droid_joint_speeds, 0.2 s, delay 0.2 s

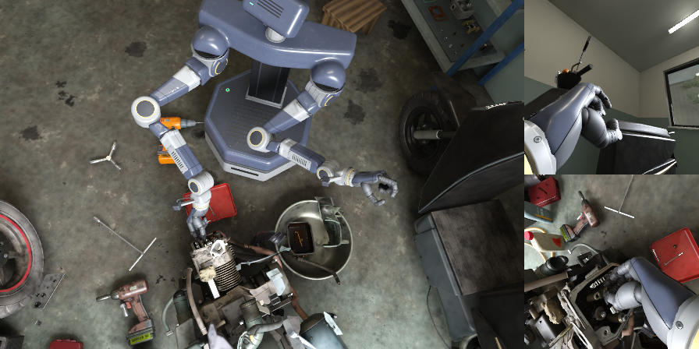R joints 25 83 -106 75 -121 49 9, 657 -73 343, 69 58 -43, -2 -58 -81, 0, tips 17 38 124, 25 57 126, 5 45 120, -10 42 59, -22 41 54. L joints -41 52 83 113 -35 15 14, 453 484 677, 66 75 4, 41 -32 -86, 12, tips 18 -28 106, 17 -66 108, 6 -43 74, -10 -40 66, -22 -39 60. Torso joints 23. Base. Camera 881 62 1641, -38 1 -92, -24 97 11

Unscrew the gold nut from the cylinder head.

[0.00, 0.00, 0.00, 0.00, 0.00, 0.00, 0.00, 0.85, -0.002, -0.026, 0.005, -0.006, 0.012, 0.000, 0.005, 0.048, 0.015, 0.000, -0.005, 0.016, -0.001, 0.000, 0.010, 0.00, 0.00, 0.00, 0.00, 0.00, 0.00, 0.00, 0.87, 0.000, 0.000, 0.000, 0.000, 0.000, 0.000, 0.000, 0.000, 0.000, 0.000, 0.000, 0.000, 0.000, 0.000, 0.000, 0.000, 0.000, 0.000, 0.00]
